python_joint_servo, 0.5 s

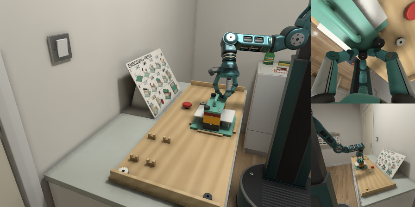R joints 75 26 68 40 -93 92, 261 -410 133, 0 -1 -100, -96 -27 1, 24, tips 0 -22 151, 17 10 151, -17 10 150. Torso joints 841. Base. Camera 1257 -333 528, -84 -36 -42, -39 92 -1
arm.servo_j([1.309, 0.449, 1.185, 0.693, -1.624, 1.598])
arm.gripper.move(0.024)
arm.move_thumb(0.000, -0.022, 0.151)
arm.move_index(0.017, 0.010, 0.151)
arm.move_middle(-0.017, 0.010, 0.150)
torso.move(0.841)
base.move(0.000, 0.000, 0.000)

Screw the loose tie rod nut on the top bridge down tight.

arm.servo_j([1.277, 0.627, 0.873, 0.567, -1.909, 1.000])
arm.gripper.move(0.033)
arm.move_thumb(0.000, -0.025, 0.152)
arm.move_index(0.021, 0.012, 0.152)
arm.move_middle(-0.021, 0.012, 0.152)
